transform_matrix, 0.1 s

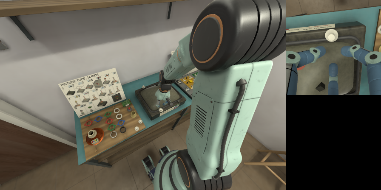R 333 -123 158, 0 0 -100, 58 81 0, 32, tips 0 -24 147, 21 12 146, -21 12 147. Base. Camera 42 175 739, 56 -29 -77, -46 -89 0
matrix: -0.812 0.583 0.001 0.333 0.583 0.812 -0.004 -0.123 -0.003 -0.003 -1.000 0.158; gripper: 0.032; thumb: 0.000 -0.024 0.147; index: 0.021 0.012 0.146; middle: -0.021 0.012 0.147
base: 0.000 0.000 0.000

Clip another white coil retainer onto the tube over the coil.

matrix: -0.776 0.631 0.004 0.336 0.631 0.776 0.005 -0.074 0.000 0.006 -1.000 0.142
